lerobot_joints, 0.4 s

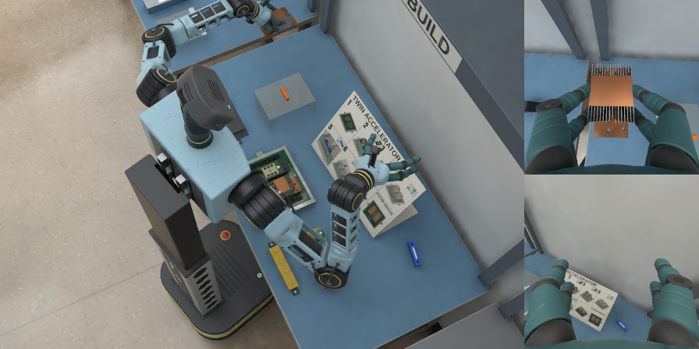R joints 17 46 43 144 -112 99 -86, 415 -351 1464, 92 11 -37, 20 -96 21, 112, tips 19 -66 131, 19 66 131, -19 66 131, -19 -66 131. L joints 40 53 -40 74 -116 47 -94, 652 391 1105, 64 -13 -76, -21 -98 0, 47, tips 19 31 130, 19 -32 131, -19 -32 131, -19 31 131. Torso joints 929. Base. Camera -291 -677 2907, 26 32 -91, 77 -64 -1
{"right_j1.pos": 17.0, "right_j2.pos": 46.3, "right_j3.pos": 42.9, "right_j4.pos": 144.1, "right_j5.pos": -112.3, "right_j6.pos": 98.9, "right_j7.pos": -86.4, "right_grip.pos": 100, "right_thumb_x.pos": 18.6, "right_thumb_y.pos": -65.9, "right_thumb_z.pos": 131.2, "right_index_x.pos": 18.6, "right_index_y.pos": 65.7, "right_index_z.pos": 131.2, "right_middle_x.pos": -18.6, "right_middle_y.pos": 65.7, "right_middle_z.pos": 131.2, "right_ring_x.pos": -18.6, "right_ring_y.pos": -65.7, "right_ring_z.pos": 131.2, "left_j1.pos": 40.4, "left_j2.pos": 52.8, "left_j3.pos": -40.2, "left_j4.pos": 74.2, "left_j5.pos": -115.8, "left_j6.pos": 47.5, "left_j7.pos": -93.7, "left_grip.pos": 42, "left_thumb_x.pos": 18.5, "left_thumb_y.pos": 31.1, "left_thumb_z.pos": 130.5, "left_index_x.pos": 18.6, "left_index_y.pos": -32.0, "left_index_z.pos": 131.2, "left_middle_x.pos": -18.6, "left_middle_y.pos": -32.0, "left_middle_z.pos": 131.1, "left_ring_x.pos": -18.6, "left_ring_y.pos": 31.3, "left_ring_z.pos": 130.9, "t1.pos": 929.2, "forward.pos": 0.0, "left.pos": 0.0, "turn_left.pos": 0.0}

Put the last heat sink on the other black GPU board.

{"right_j1.pos": 16.8, "right_j2.pos": 45.5, "right_j3.pos": 44.6, "right_j4.pos": 143.9, "right_j5.pos": -111.6, "right_j6.pos": 99.6, "right_j7.pos": -87.5, "right_grip.pos": 100, "right_thumb_x.pos": 18.6, "right_thumb_y.pos": -65.8, "right_thumb_z.pos": 131.2, "right_index_x.pos": 18.6, "right_index_y.pos": 65.7, "right_index_z.pos": 131.2, "right_middle_x.pos": -18.6, "right_middle_y.pos": 65.7, "right_middle_z.pos": 131.2, "right_ring_x.pos": -18.6, "right_ring_y.pos": -65.7, "right_ring_z.pos": 131.2, "left_j1.pos": 39.9, "left_j2.pos": 53.8, "left_j3.pos": -40.1, "left_j4.pos": 76.6, "left_j5.pos": -116.9, "left_j6.pos": 47.6, "left_j7.pos": -91.7, "left_grip.pos": 29, "left_thumb_x.pos": 18.5, "left_thumb_y.pos": 2.1, "left_thumb_z.pos": 120.4, "left_index_x.pos": 18.6, "left_index_y.pos": 11.1, "left_index_z.pos": 111.2, "left_middle_x.pos": -18.6, "left_middle_y.pos": 11.0, "left_middle_z.pos": 112.1, "left_ring_x.pos": -18.6, "left_ring_y.pos": -10.7, "left_ring_z.pos": 111.9, "t1.pos": 929.3, "forward.pos": -8.2, "left.pos": -15.8, "turn_left.pos": 0.0}
